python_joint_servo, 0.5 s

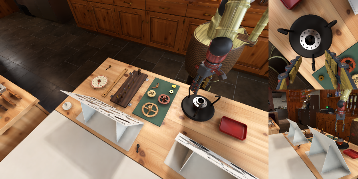R joints -14 10 32 107 -2 31 130, 487 113 172, 0 -2 -100, 91 -41 0, 62. Torso joints 298. Base. Camera 1071 211 810, -41 -47 -78, -68 73 -8
arm.servo_j([-0.249, 0.177, 0.561, 1.868, -0.029, 0.537, 2.263])
arm.gripper.move(0.062)
torso.move(0.298)
base.move(0.000, 0.000, 0.000)

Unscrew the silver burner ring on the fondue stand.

arm.servo_j([-0.308, 0.203, 0.559, 1.839, -0.003, 0.540, 2.453])
